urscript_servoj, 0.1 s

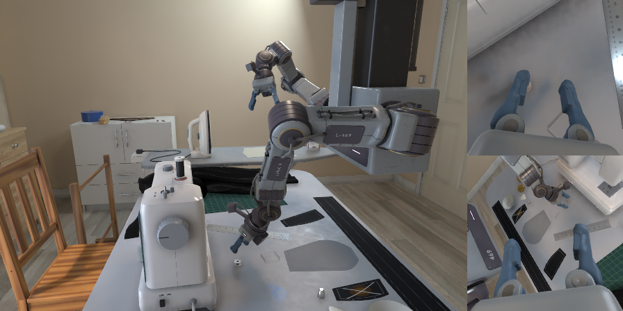R joints 145 72 83 126 65 -51 111, 282 -175 1203, 12 64 -76, 91 -38 -18, 72. L joints 99 -2 29 100 6 25 137, 385 4 804, 39 -39 -83, -71 -71 0, 41. Torso joints 586. Camera 482 853 1311, -9 -96 -26, -100 10 -2
servoj([2.5328, 1.2486, 1.4540, 2.2073, 1.1394, -0.8967, 1.9395]) # right
rq_move(0) # right
servoj([1.7291, -0.0352, 0.5095, 1.7445, 0.1102, 0.4448, 2.3890]) # left
rq_move(111) # left
set_torso([0.586])

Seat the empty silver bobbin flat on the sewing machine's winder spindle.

servoj([2.5314, 1.2501, 1.4527, 2.2102, 1.1393, -0.8942, 1.9384]) # right
servoj([1.7580, 0.0742, 0.4073, 1.8793, -0.0230, 0.5082, 2.2722]) # left
set_torso([0.587])
